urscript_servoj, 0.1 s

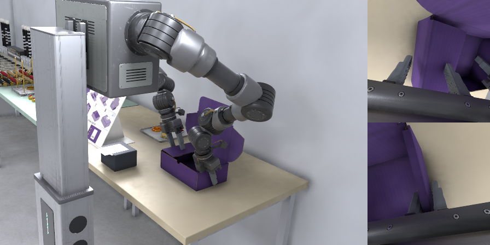R joints 59 22 -116 100 -49 -57 -17, 420 -168 26, 39 -4 -92, -8 -100 2, 15. L joints 68 22 -115 102 -35 -28 -29, 429 64 86, 15 -35 -92, -10 -94 34, 64. Torso joints 917. Base. Camera -568 -1089 716, 63 71 -32, 76 -65 6
servoj([1.0305, 0.3904, -2.0261, 1.7467, -0.8598, -0.9906, -0.2912]) # right
rq_move(221) # right
servoj([1.1933, 0.3871, -2.0138, 1.7823, -0.6183, -0.4922, -0.4985]) # left
rq_move(107) # left
set_torso([0.917])
set_base([0.000, 0.000, 0.0000])

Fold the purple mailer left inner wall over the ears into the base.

servoj([1.0207, 0.3912, -2.0608, 1.7439, -0.7870, -1.0388, -0.3287]) # right
servoj([1.1913, 0.2730, -2.0389, 1.7091, -0.7235, -0.5290, -0.3879]) # left
rq_move(126) # left
set_base([0.000, 0.000, -0.0003])
